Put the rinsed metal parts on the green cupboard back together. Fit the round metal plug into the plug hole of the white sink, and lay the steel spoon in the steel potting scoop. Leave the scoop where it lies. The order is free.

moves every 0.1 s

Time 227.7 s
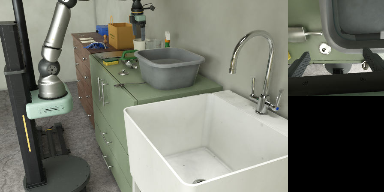C522 R495567634505599512540509409110e402514622

R500500500500500500460
R497504495500500498460
R494509486501500496460
R489514475503500492474
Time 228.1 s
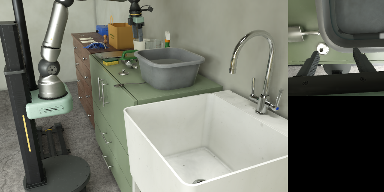C522 R494569632508599512541508409070e399513620

R485519465503500489500
R482522460504500486500
R483525459504500485500
R483527460504499484500
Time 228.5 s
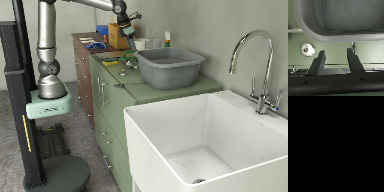C522 R486581613530593519543505410044e382509607

R484529462504499484500
R486530464504500484500
R487531466505500485500
R489526471504500488500
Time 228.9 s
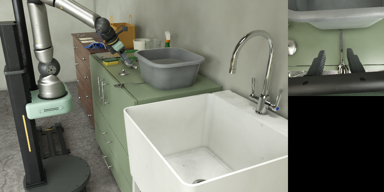C522 R479595597551582526544502410044e370508599

R492518479502500492500
R495510488500500496500
R498504495
hold
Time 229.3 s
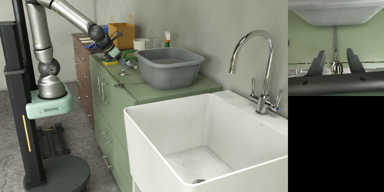C522 R478598593555579526544500410044e368509597

hold
R502510502499500503500
R503522503497500506500
R505532504495501510500
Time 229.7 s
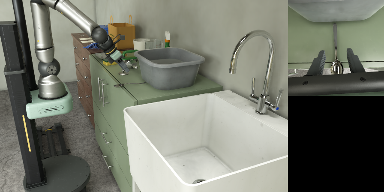C522 R478603593552582525544500410044e373508600

R504537504494502513500
R504537504495502511500
R504532503497501506500
R504524502
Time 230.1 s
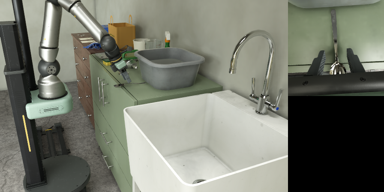C522 R480620595539591517542500409044e391510610

R503518501500500501500
R501509500
hold
hold
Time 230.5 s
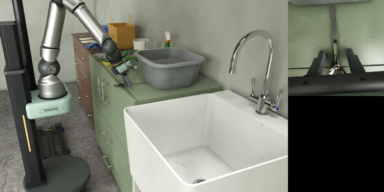C522 R481623595538591518541500409044e396511613

hold
hold
R500500500500500500460
R500500500500500500460
R500500500500500500467
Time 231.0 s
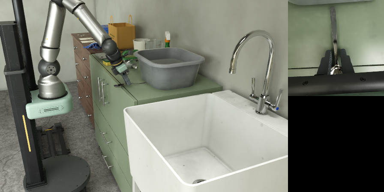C522 R481623595538591518541500409006e396511612

hold
hold
hold
R498496498500501500500
R494489495500502499500
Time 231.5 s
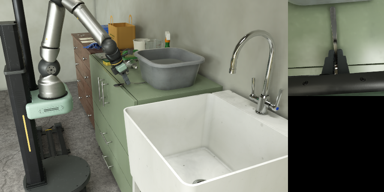C522 R480622595539591517541500409005e395511612

R492485492502505497500
R494487492504510494500
R498490494504513491500
R500491496504514490500
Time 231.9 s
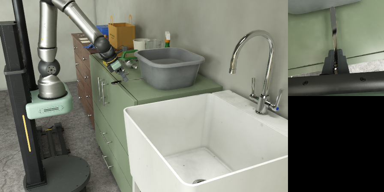C522 R478617592551585515526502403005e384509606

R500492498504514490500
R500494499503515491500
R499495501502516492500
R499495503502517494500
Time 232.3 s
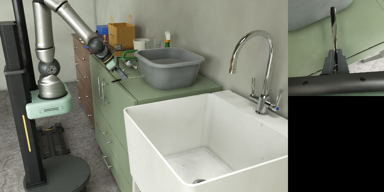C522 R478614592564577505502504400005e376508602

R498495505502516495500
R498496506501514497500e491500502
R498496507501513498500e494499510
R498496508501515498500e496500510
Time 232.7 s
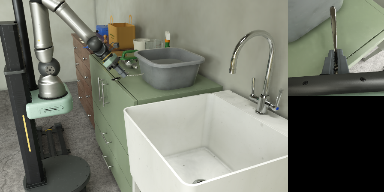C522 R477612594567574493483506402005e371508602

R497496512501517499500e496500506
R496496515501517500500e499500504
R495496517502517501500e502500504
R496495519503518502500e505500505
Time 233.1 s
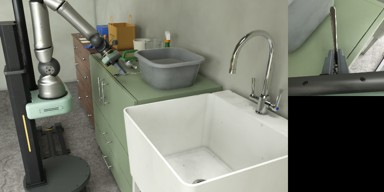C522 R475610601562574475454509411005e370508604

R496496522503518502500
R496496525504517502500
R495495528505517503500
R496495533505517503500
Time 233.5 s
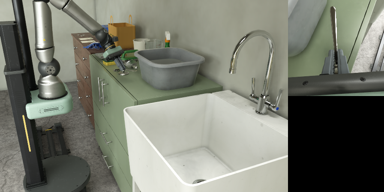C522 R473608613551579465432512428005e374508607

R497495538505516503500
R498494544506515503500
R499493549506514502500
R501493552505512500500
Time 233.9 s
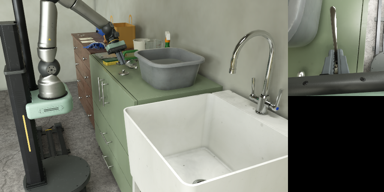C522 R472605630540583461418514444005e382509614

R504494552503509499500
R506494552501506499500
R507494552500503498500
R508493551499502496500
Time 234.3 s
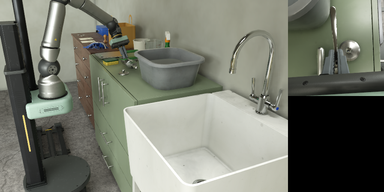C522 R475602656538583459413517454005e392512624

R509493551497502496500
R509493549497503496500
R508493546497505496500
R506494536
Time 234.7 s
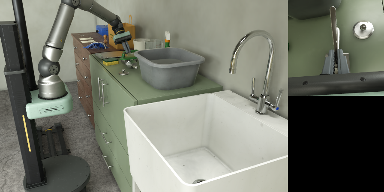C522 R478599678540579453411520458005e402518638

R504496526
R501497513
R500499504
hold
hold
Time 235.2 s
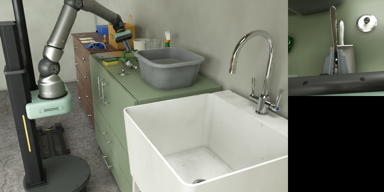C522 R479598683540579453412520458005e404521642

R500510500
R501521501500501500500
R501531501
R501534501
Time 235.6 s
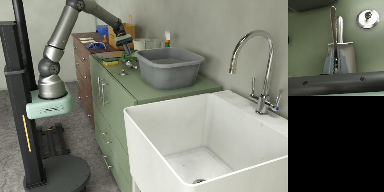C522 R479604683540579453411520459005e406523645

R501528501
R500521500
R500514500
R500511500
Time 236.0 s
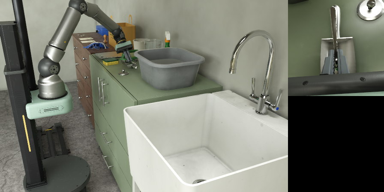C522 R479616683540579453411520459005e409526648

hold
R500502500
hold
hold
R500500500500500500521
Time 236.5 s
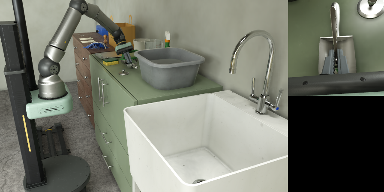C522 R479618683540579453411520459005e409526648

hold
hold
hold
R499498500
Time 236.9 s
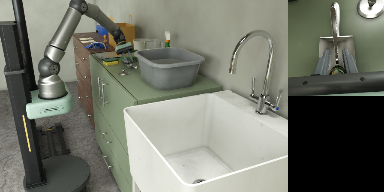C522 R479618683540579453411520459026e409526648

R498489499
R497480498500499500500
R496478492499493501500
R494480485498487503500
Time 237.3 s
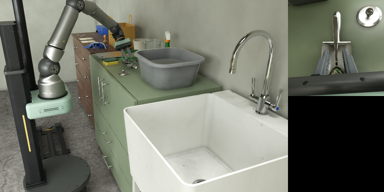C522 R478610681542579455414518452026e406523644

R493485480497484503500
R493491478497483503500
R493495477497483503500
R493496475497483503500
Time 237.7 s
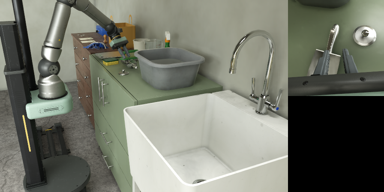C522 R474606670549579464429512430026e397515632

R493498476497483503500
R493499475496483502500
R492499474496484502500
R492498474496484502500
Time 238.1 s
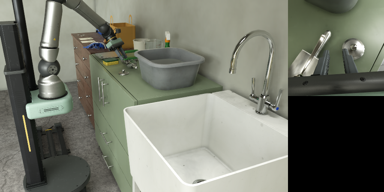C522 R471605659555579473449506414026e388511622

R492497475496484502500
R492497476497485502500
R494496480498489501500
R495496486498492500500
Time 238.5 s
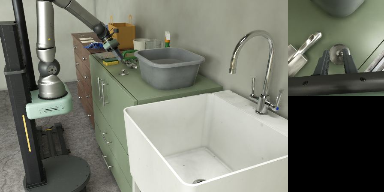C522 R468604650558579480467501406026e377508612

R498498493
hold
hold
hold
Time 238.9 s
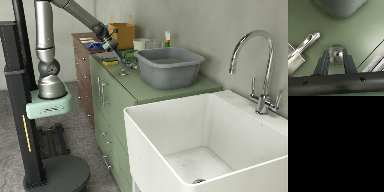C522 R468604648559579482470500405026e375508611

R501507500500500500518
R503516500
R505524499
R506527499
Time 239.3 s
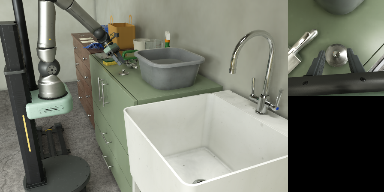C522 R469612648559579481470500405044e379509614

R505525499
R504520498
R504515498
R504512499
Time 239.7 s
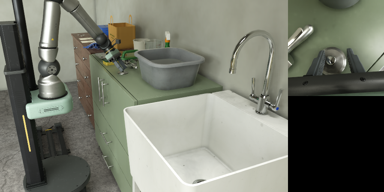C522 R471619648559579482470500405045e386510618

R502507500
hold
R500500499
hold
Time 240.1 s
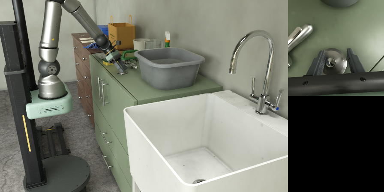C522 R472621648559579482470500405045e388510619

hold
hold
R498500504
R496500508
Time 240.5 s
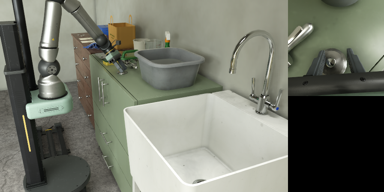C522 R471621649559579482470500405045e388510619

R495500509
R496500508
R497500505
hold
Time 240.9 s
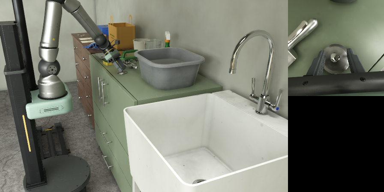C522 R470621651559579481470500405044e388510620

hold
hold
R500500500500500500469
hold
hold
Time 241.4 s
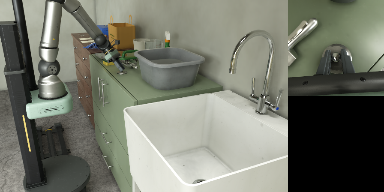C522 R470621651559579482470500405019e388510620

hold
R501495498
R502486495500499500500
R504480487500496500500
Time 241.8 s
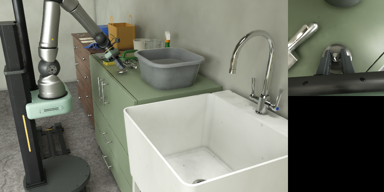C522 R470617650559579483471500404019e386510618

R506477476500492500500
R509478466500490500500
R510481460500489500500
R511484459499489500500
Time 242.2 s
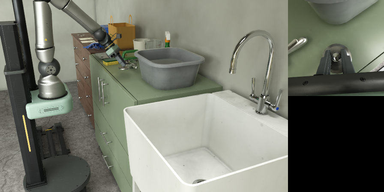C522 R474608634561579492487500401019e374508609

R510484461499490500500
R508486468500492500500
R506489477500494500500
R503493487499496500500
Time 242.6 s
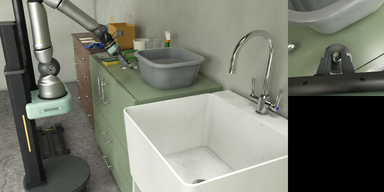C522 R478603622562579499497500400019e368508603

hold
hold
R501500500
hold
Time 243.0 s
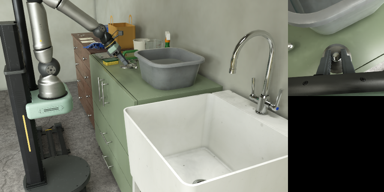C522 R478602621562579499498500400019e367508602

hold
B500498500
B500492500
B500484500
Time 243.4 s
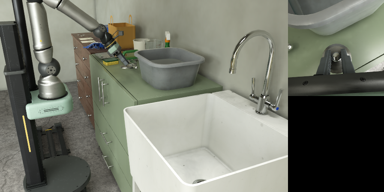C522 R479602619562579498498500400019e368508601

B500475500
B500467500
B500460500
B500453500
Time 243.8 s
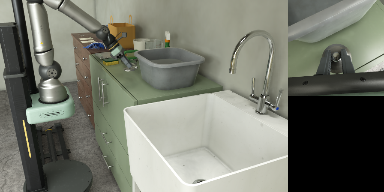C522 R485602605562579498498500400019e373508588

B500447500
B500442500
B500438500
B500435500
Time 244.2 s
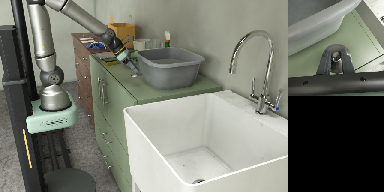C522 R494602584562579499498500400019e383508565

B500433500
B500432500
B500432500
B500433501
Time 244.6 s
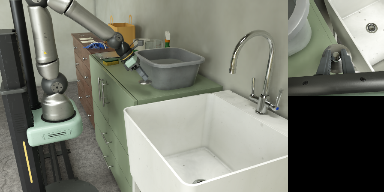C522 R507602552562579499498500400019e395508537

B500435501
B500438500
B500442500
B500448500
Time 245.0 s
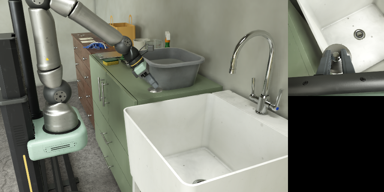C522 R518602527562579499498500400019e406508511

B499454500
B499460500
B501467500
B501475500
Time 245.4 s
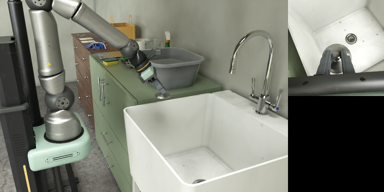C522 R524602513562579499498500400019e413508494

B499484500
B499492500
hold
hold
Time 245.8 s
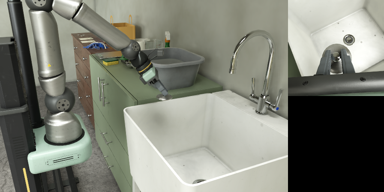C522 R525602509562579499498500400019e415508490

hold
hold
R501502500
R504510498
R509520495500500501500
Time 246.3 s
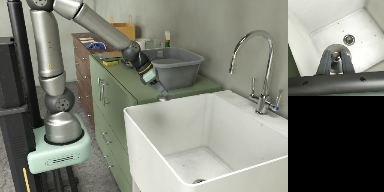C522 R526603509562579499498500400019e417508491

R516532491500501502500
R520541489500501503500
R522545488500501503500
R523545487500501503500
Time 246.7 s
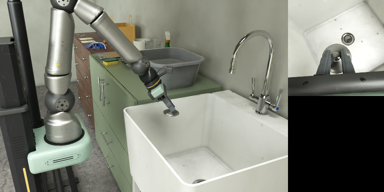C522 R534621504558581498497500400019e436510499

R524546488
R524545487500500501500
R524544487500501500500
R525544485e552532523
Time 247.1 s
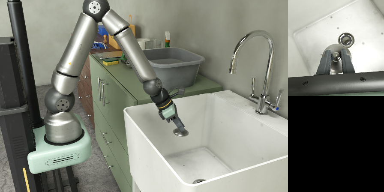C522 R545642498556583498496500400019e461520512

R525544487500501498500
R525544486
R525544487500500497500
R524544486500500496500
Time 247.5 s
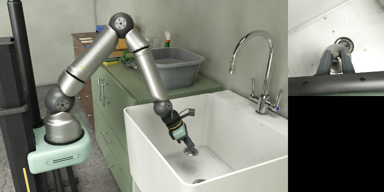C522 R556662492558581497495500400019e482537520

R524545487499501497500
R522546487499501497500
R518546490
R515544492
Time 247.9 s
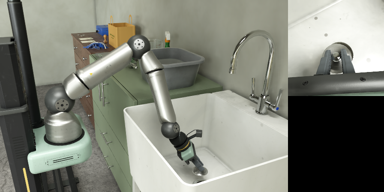C522 R566683487561579496494500400019e498559524

R510536495
R504528497
R501519500
R501513500
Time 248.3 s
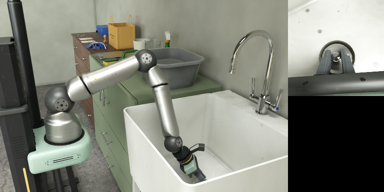C522 R569696485562579496494500400019e504572524

R500511500
R500510500
hold
hold
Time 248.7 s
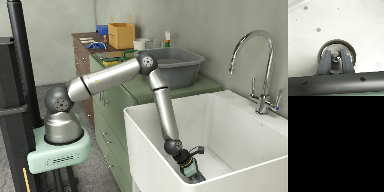C522 R569699485562578496494500400019e505575525

R499505501500501501525
hold
hold
R501501501
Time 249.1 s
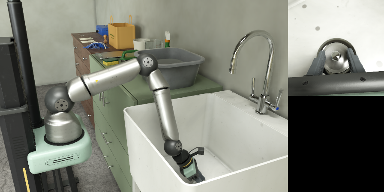C522 R569700485562579496493500400044e505576525

R501499501
R499491501
R495479501
R491466500
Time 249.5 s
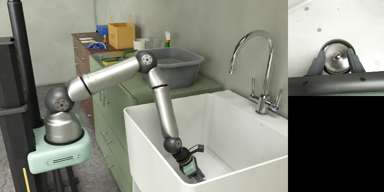C522 R568695485561579496494500400044e503572525

R490457500
R488453500
R487452501
R487452501
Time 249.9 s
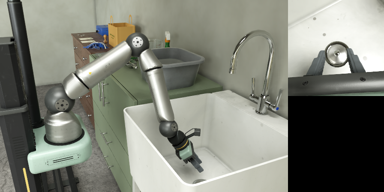C522 R562675486561579496494500400044e494552523

R487451500
R487453500
R488458501
R492468501
